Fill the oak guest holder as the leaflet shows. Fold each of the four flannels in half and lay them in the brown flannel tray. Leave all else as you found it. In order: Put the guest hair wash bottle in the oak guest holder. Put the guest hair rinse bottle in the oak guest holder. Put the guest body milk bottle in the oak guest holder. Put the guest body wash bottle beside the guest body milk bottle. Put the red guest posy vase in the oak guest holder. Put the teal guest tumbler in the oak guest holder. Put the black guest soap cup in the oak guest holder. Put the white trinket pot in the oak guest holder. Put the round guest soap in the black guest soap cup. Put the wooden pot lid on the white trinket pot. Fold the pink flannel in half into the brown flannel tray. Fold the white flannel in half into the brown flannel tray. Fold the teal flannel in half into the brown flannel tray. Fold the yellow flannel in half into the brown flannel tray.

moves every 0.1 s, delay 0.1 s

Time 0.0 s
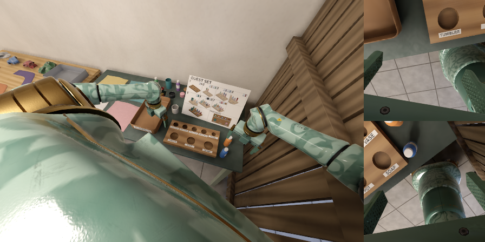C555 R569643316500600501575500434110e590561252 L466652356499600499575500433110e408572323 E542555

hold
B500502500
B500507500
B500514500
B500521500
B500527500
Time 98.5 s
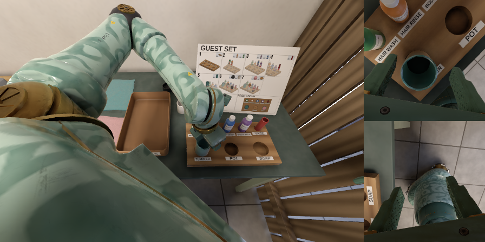C555 R611587257500600499535499406059e622528186 L523602302523596514553500415074e464534348 E542555

L490481536497488504500
L486484546496485504500
L483488548497484504500
L480493545497484504500
L477497539497486503503
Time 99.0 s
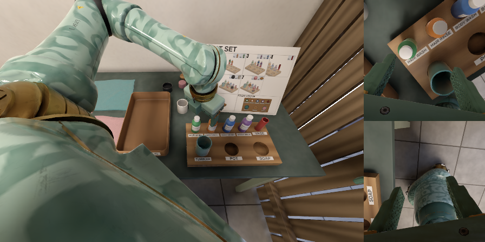C555 R611587257500600499535499406059e622528186 L517593321513598512570500429077e447527347 E542555

L470500535498487503500
L464501531498488502504
L459502529498489502500
L455502528498489502504
L456503528497489502500
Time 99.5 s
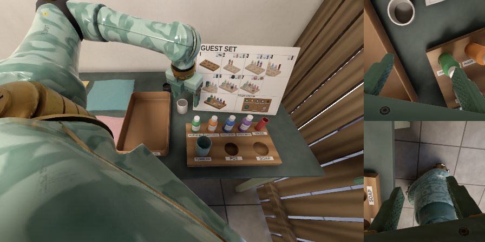C555 R611587257500600499535499406059e622528186 L500592339506599509585499447081e426530343 E542555

L460503529497490502500
L469504531498491502500
L478504533499492502500
L486504538499492502500
L491505544498492501500
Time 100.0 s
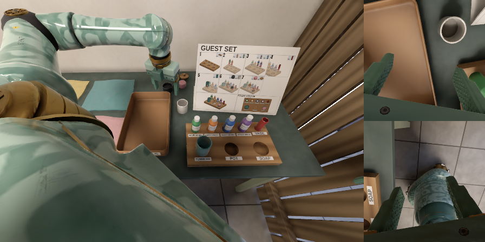C555 R611587257500600499535499406059e622528186 L483594353503600505592499461082e411534335 E542555

L494506549498492501500
L495507552499493501500e520495511
L496508551499493501500
L497510549499494500500
L498512543500495500500
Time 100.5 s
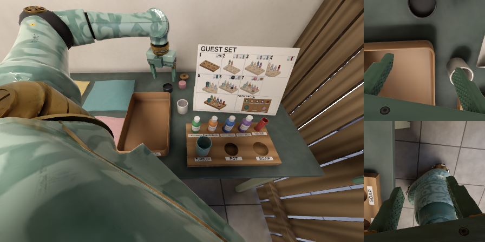C555 R612588258500600499535499406059e622528186 L478599381500600501597500476082e419534340 E542555

L500514535500496500500
L500519524501497500500
L501524515501498500500
L502525509501499500500
L503523506501499500500
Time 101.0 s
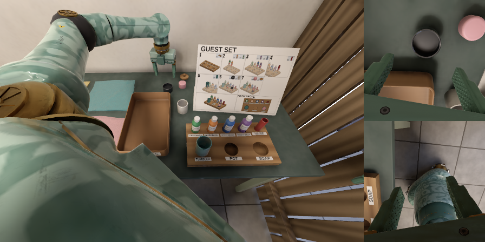C555 R612588257500600499535499406059e622528186 L477607397500600499599500483082e430537345 E542555

L502514503
hold
hold
hold
L500502499
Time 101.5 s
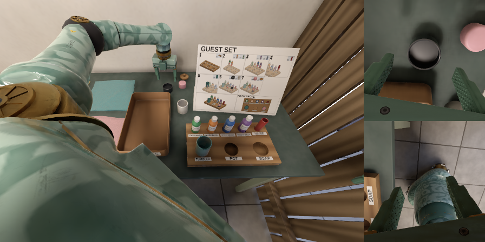C555 R612588257500600499535499406059e622528186 L478615399500600500599500484082e433540345 E542555

L500506499
L500510499
L500513500500500500497
L500516500
L500518499
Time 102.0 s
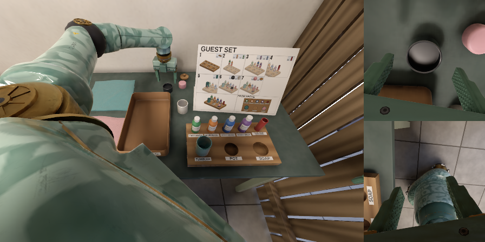C555 R612588257500600499535499406059e622528186 L478619399500600500599500484079e434542346 E542555

L499517499
L499515500
L499511500
L500507499
L500503499
